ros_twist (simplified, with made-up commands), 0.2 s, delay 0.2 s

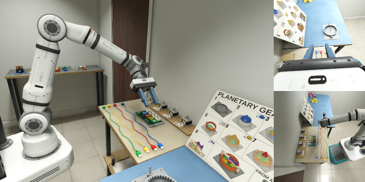R 422 -360 209, -23 -75 -62, -96 29 0, 40. Camera -80 -744 495, 68 64 -35, 70 -72 4

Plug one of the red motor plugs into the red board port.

twist: {linear: {x: -0.004, y: 0.003, z: -0.094}, angular: {x: 0.00, y: 0.00, z: 0.00}}
gripper: {position: 0.040}
